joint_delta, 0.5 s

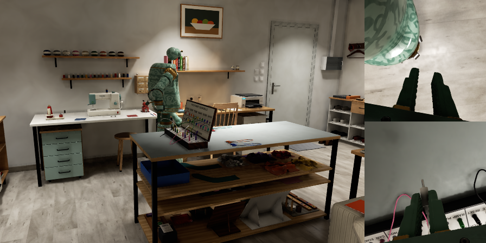R joints -39 40 88 69 94 -131 -42, -49 -743 974, 2 2 -100, -24 97 1, 11. L joints -13 10 -16 59 27 -60 27, 105 259 554, -19 0 -98, -1 100 0, 20. Torso joints 419. Base. Camera 15 -2906 1404, 5 98 -20, 100 -5 1

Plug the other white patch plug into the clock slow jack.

R500500500500500500500490 B600534424
